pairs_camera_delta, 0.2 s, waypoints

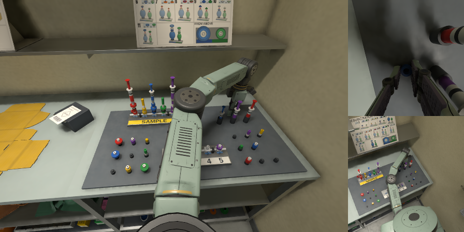R 307 -26 777, 0 74 67, -1 67 -74, 21. Base. Camera 535, 0 -74 -67

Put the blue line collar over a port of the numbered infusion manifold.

position x=-5 y=-16 z=-14 rotation rx=+0.0 ry=-0.2 rz=+0.2 grip=-4 | base forward=+0 left=+0 turn_left=+0.0
